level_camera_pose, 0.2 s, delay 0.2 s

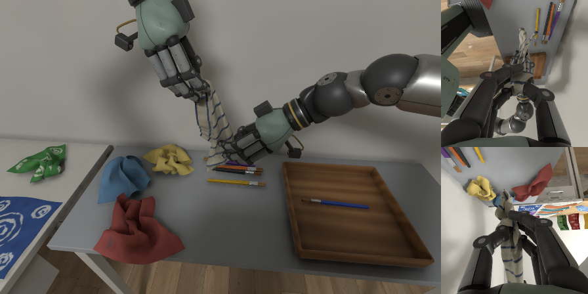R 21 325 365, -78 62 7, -9 1 -100, 0, tips 0 -7 145, 23 -2 144, 0 10 149, -23 -5 144. L -46 177 364, 39 91 -12, 31 -1 95, 0, tips 0 5 145, 23 6 144, 0 -10 150, -23 4 144. Base. Camera 551, 0 65 76, 100 0 0
R505581341422562507491501400000t500500500i500500500m500500500r500500500 L488544341539591488531499595000t500500500i500500500m500500500r500500500 B500500500

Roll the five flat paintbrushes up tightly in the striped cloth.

R515578340426567507491500400000t500513494m500487495r500499499 L488547341542590490526499597000t500489494m500516493r500501500
